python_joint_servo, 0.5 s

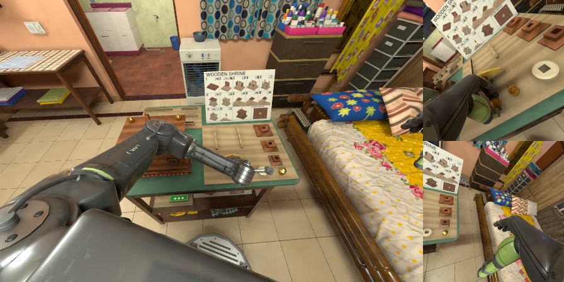R joints 103 73 -68 124 -101 101 -119, 409 -322 1182, 0 0 -100, 96 -26 0, 96, tips 15 -12 123, 21 106 124, 4 106 125, -13 107 122, -28 104 102. L joints 67 13 -107 96 30 -88 119, 445 19 786, 1 0 -100, -93 -38 0, 21, tips 15 -28 124, 24 -64 125, 6 -64 126, -10 -40 66, -22 -39 59. Torso joints 454. Base. Head 18 50. Camera 96 22 1418, 61 20 -77, 31 -95 0
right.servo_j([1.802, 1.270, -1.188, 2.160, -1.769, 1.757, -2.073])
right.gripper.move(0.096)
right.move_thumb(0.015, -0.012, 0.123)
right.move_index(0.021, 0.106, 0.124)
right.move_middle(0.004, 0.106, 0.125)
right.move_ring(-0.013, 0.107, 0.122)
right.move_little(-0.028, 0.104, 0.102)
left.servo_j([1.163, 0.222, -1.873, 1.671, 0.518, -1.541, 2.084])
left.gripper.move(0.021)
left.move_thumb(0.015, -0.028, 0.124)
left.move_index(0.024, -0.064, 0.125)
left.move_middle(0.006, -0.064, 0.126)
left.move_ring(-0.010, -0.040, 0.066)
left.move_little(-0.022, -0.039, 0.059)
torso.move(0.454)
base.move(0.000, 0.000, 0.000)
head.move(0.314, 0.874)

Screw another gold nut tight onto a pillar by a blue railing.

right.servo_j([1.804, 1.269, -1.187, 2.158, -1.767, 1.759, -2.075])
left.servo_j([1.226, 0.200, -1.757, 1.724, 0.658, -1.757, 2.173])
left.gripper.move(0.001)
left.move_thumb(0.018, -0.058, 0.112)
left.move_index(0.022, -0.047, 0.120)
left.move_middle(0.005, -0.046, 0.118)
left.move_ring(-0.010, -0.040, 0.061)
left.move_little(-0.020, -0.039, 0.056)
torso.move(0.452)
